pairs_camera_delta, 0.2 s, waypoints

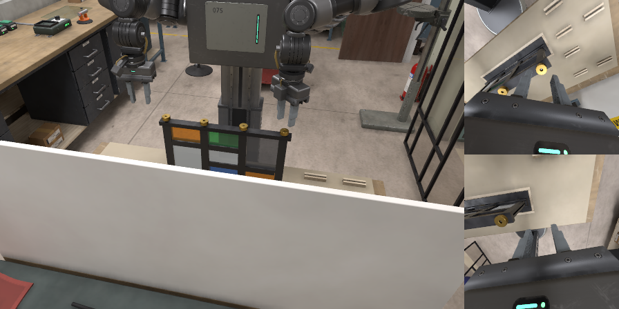R -292 -177 1090, -2 78 62, -99 -8 8, 38. L 158 -105 1001, -1 79 61, 55 52 -66, 38. Base. Camera 1722, 1 -79 -62

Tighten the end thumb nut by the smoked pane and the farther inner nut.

R: position x=+62 y=+11 z=-15 rotation rx=+0.4 ry=-39.6 rz=-31.4 | L: position x=-1 y=+23 z=+18 rotation rx=+0.4 ry=-25.7 rz=-20.1 | base forward=+0 left=+0 turn_left=+0.0
